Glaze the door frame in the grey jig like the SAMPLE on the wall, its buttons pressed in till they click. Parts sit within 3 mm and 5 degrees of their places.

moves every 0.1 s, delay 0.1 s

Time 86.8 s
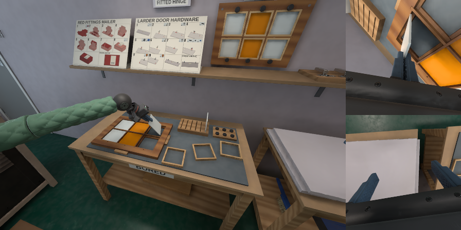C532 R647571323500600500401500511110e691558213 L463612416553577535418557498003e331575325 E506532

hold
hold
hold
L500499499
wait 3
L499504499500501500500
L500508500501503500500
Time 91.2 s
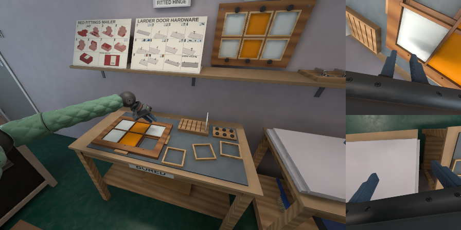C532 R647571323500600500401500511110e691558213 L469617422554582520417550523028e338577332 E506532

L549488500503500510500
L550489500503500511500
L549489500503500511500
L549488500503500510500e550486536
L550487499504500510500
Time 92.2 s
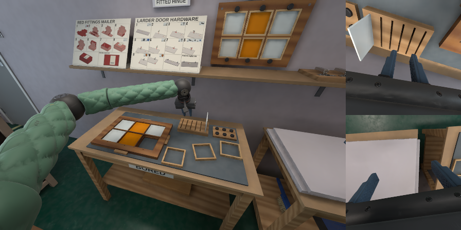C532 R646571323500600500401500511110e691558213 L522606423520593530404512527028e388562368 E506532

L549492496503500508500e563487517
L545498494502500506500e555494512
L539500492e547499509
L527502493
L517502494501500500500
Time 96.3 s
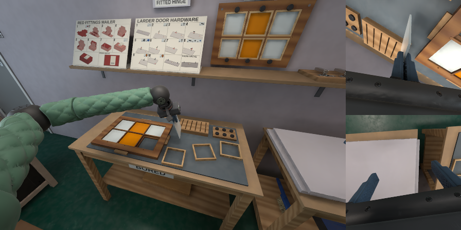C532 R646571323500600500401500511110e691558213 L498605403535588533406533511003e361567354 E506532

L453502482499496491500
L452502483499496491500
L451502483499496492500e454502452
L452502482499496492500e457499450
L452502482498496491500e461499448
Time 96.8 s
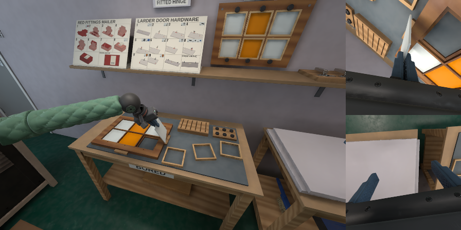C532 R646571323500600500401500511110e691558213 L473606395546582535412548503003e334570330 E506532

L457506484498497492500e466499451
L465509488499497494500e474497460
L480511493500498496500e488500478
L490512497
L497508499
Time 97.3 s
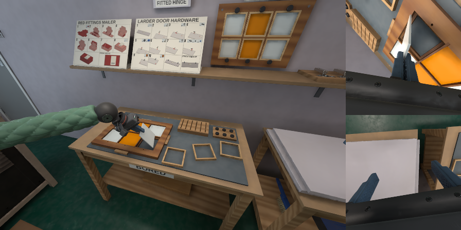C532 R647571323500600500401500511110e691558213 L456611389553577536418557498003e318569307 E506532

L499502499
hold
hold
L500503499500501499500
L501508499499503499500
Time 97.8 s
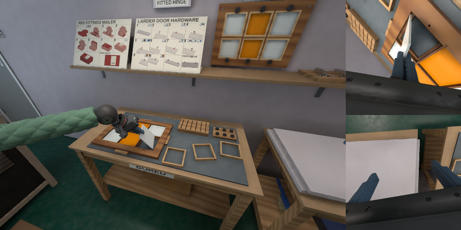C532 R647571323500600500401500511110e691558213 L456613389553577536418557498003e318570306 E506532

L504509501500509500500
L507506504500515500500
L510503505500518500500
L510501504500518499500
L507500502500512499500
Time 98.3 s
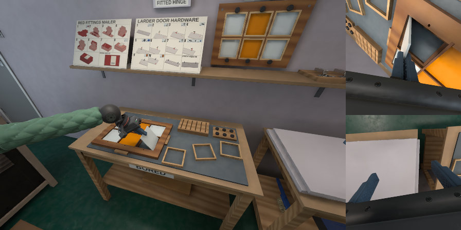C532 R647571323500600500401500511110e691558213 L459617390560577522420557517003e320572309 E506532

hold
hold
hold
L499499499500500500500
hold
hold
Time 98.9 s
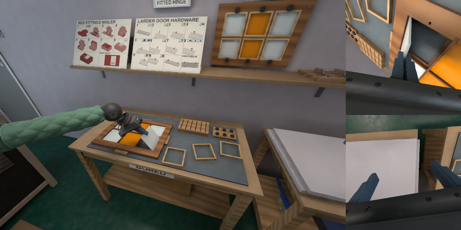C532 R647571323500600500401500511110e691558213 L460617391561577518421557522003e321573312 E506532

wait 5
L499499499500500500525
hold
hold
hold
hold
L495501501500500499500
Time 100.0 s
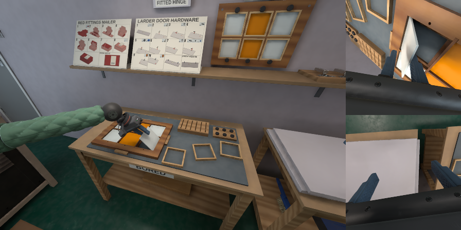C532 R647571323500600500401500511110e691558213 L460617391561577518421557522028e321573312 E506532

L488505503
L482510504
L481513504
L485515503
L490515502
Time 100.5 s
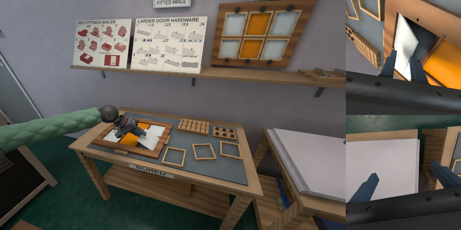C532 R647571323500600500401500511110e691558213 L454621392561577518421558522028e319573308 E506532

L494514501
L496513500
L496509500
L495503500
L493499501
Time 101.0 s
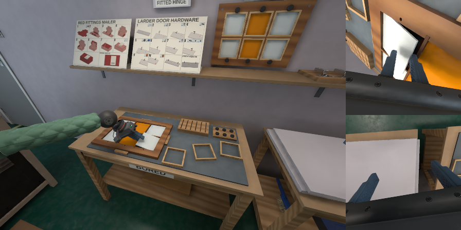C532 R647571323500600500401500511110e691558213 L451629393561577518421558522028e318575306 E506532

L492498501
L493498501
hold
hold
L500498500500500500533
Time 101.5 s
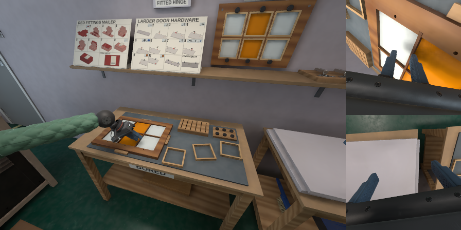C532 R647571323500600500401500511110e691558213 L448628394561577518421558522028e318575304 E506532

L499490499
L501481498500500501500
L510478493499501505500
L522482488498501510500e515493528
L533492483496501515500
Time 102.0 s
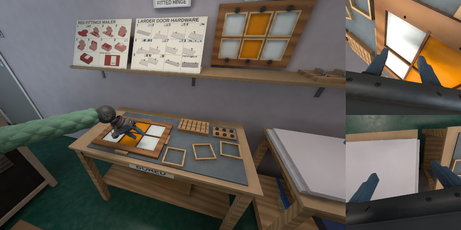C532 R647571323500600500401500511110e692558213 L451622392558580516419554522061e318573306 E506532

L537501481496502517500
L539505479495502518500
L539506478495502519500
L539505478496502519500
L538505478496502518500e552496553
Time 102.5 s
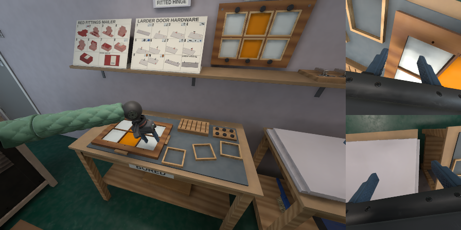C532 R647571323500600500401500511110e691558213 L471623382529595508406527522061e335573330 E506532

L540505478495502518500e560493554
L540505479495502517500
L539507480497502513500
L534510482498501508500
L525508487
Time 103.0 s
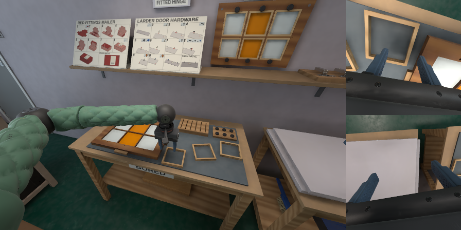C532 R646572323500600500401500511110e691558213 L492627371501600501403501524061e364571355 E506532

L516506491
L507502495
L502500498
L500499499
hold
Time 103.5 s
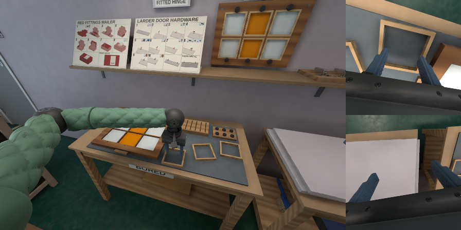C532 R646571323500600500401500511110e691558213 L498630368500600500403500524061e372573360 E506532

L499500499
L499506499
L500512499
L500513499
L500509499
L499505499
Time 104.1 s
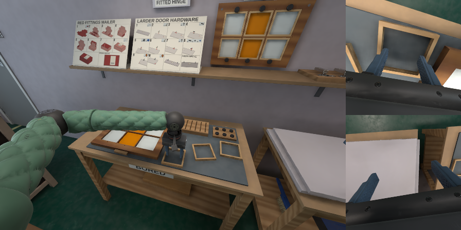C532 R646571323500600500401500511110e691558213 L498634368500600500403500524061e373576360 E506532

hold
hold
hold
L500499499501500500515
hold
L499498499500500500500
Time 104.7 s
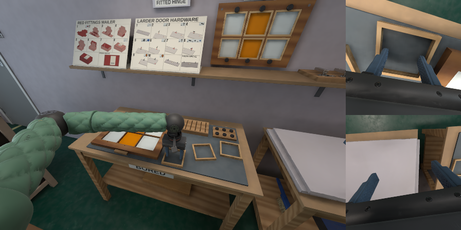C532 R646571323500600500401500511110e691558213 L498636368500600500403500524066e373577360 E506532

hold
L499493500
L499485499e503490503
L493479504
L482478513
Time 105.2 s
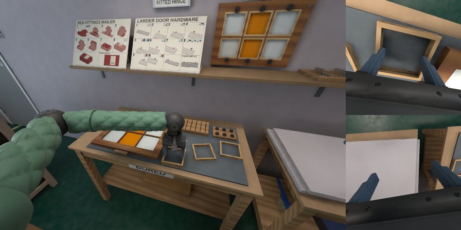C532 R646571323500600500401500511110e691558213 L498633368500600500403500524073e373574360 E506532

L471484522
L462492529501501500500
L457497532
L457498533501500501500
L457498533501500501500e475493483
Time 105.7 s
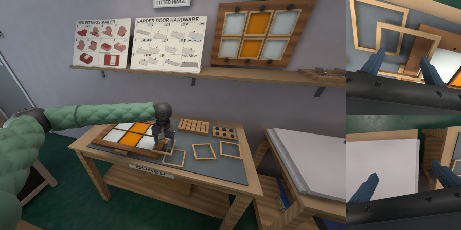C532 R646571323500600500401500511110e691558213 L483627380500600501403500525072e360570353 E506532

L458498532501501501500
L456498533
L456499533501500501500
L457499533502500501500
L458498532e488496489
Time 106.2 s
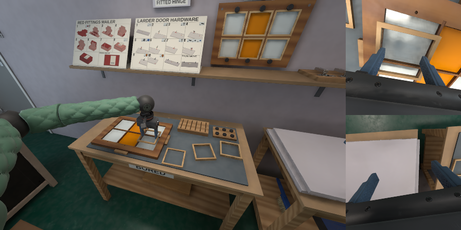C532 R646571323500600500401500511110e691558213 L460626398499600502403498525072e347567343 E506532

L457498533e489495490
L457498533501501500500e489497490
L457499532502501501500e493499493
L457498532e494498494
L456498533
